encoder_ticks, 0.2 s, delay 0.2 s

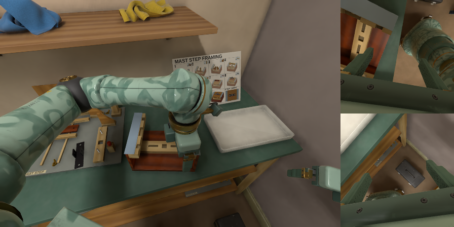R joints 25 60 -26 130 79 -104 79, 441 -311 144, 42 1 -91, 0 -100 -1, 110. L joints 80 26 -74 122 127 -131 -100, 366 70 207, 0 -2 -100, -86 -50 1, 91. Torso joints 318. Base. Head 20 46. Camera 149 27 587, 65 24 -72, 34 -94 0
2336,2729,1751,3526,2942,861,2951,110,2954,2346,1204,3441,3498,558,915,91,318,0,0,2048,2275,2572

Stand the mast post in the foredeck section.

2337,2729,1750,3526,2942,860,2952,110,2985,2430,1207,3469,3517,588,983,45,318,0,0,2048,2274,2572
